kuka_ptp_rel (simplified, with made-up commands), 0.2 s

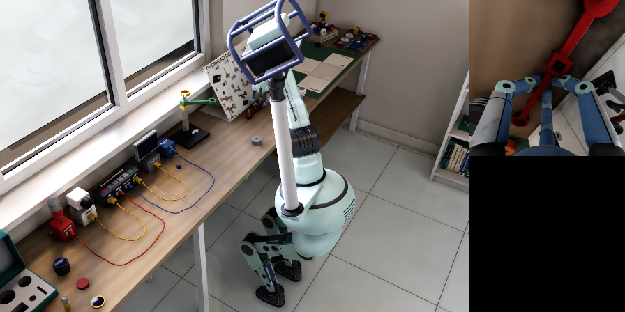R joints 44 37 81 9 53 -48, 399 -405 17, 0 -1 -100, 100 -2 0, 20, tips 0 -20 147, 15 9 147, -15 9 147. Torso joints 145. Base. Camera -625 1346 1309, 44 -64 -63, -83 -56 0

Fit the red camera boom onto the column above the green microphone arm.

GRIP(14.2)
SET_index({index_x -2.7, index_y -1.2, index_z -0.9})
SET_middle({middle_x 2.4, middle_y -1.2, middle_z -0.8})
